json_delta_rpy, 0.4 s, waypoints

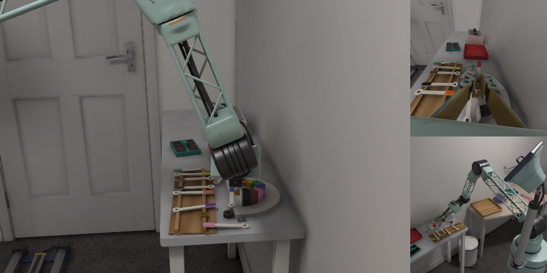R 901 233 86, 15 86 -49, 98 -18 0, 10. Base. Camera 722 -995 649, 6 93 -35, 100 -8 -2

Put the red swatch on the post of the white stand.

{"arm": {"position": {"x": 0.4, "y": 5.0, "z": -20.0}, "rotation": {"roll": -7.8, "pitch": 1.2, "yaw": 0.0}, "grip": 0.05}, "base": {"forward": 0.0, "left": -0.3, "turn_left": 0.0}}
